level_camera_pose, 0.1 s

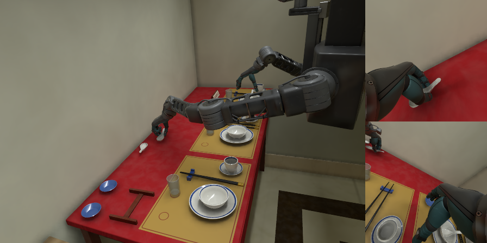R 326 497 1379, 0 100 0, -79 0 61, 96, tips 15 -12 123, 21 106 124, 4 106 125, -13 107 122. L -183 647 1199, 2 100 7, 96 0 -28, 14, tips 16 -33 124, 23 -60 125, 6 -65 126, -10 -40 62. Base. Camera 1435, -5 44 90, 99 11 0
R581624595500600500421500561096t500500500i500500500m500500500r500500500 L454662550502600507596500472014t500500500i500500500m500500500r500500500 B500500500

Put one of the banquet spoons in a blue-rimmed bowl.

L455656549502600507596500472000t500493498i500503499m500504499r500500498
